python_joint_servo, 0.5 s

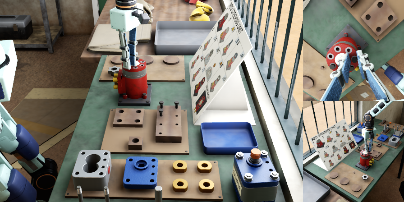R joints -15 25 -14 114 10 42 40, 467 27 970, 0 1 -100, -71 -71 0, 19. Torso joints 401. Base. Camera 314 -1095 1527, 16 83 -53, 98 -21 -2
arm.servo_j([-0.263, 0.438, -0.246, 1.988, 0.166, 0.737, 0.700])
arm.gripper.move(0.019)
torso.move(0.401)
base.move(0.000, 0.000, 0.000)

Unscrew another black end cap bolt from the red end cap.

arm.servo_j([-0.492, 0.460, -0.520, 2.019, 0.343, 0.749, 1.734])
arm.gripper.move(0.020)
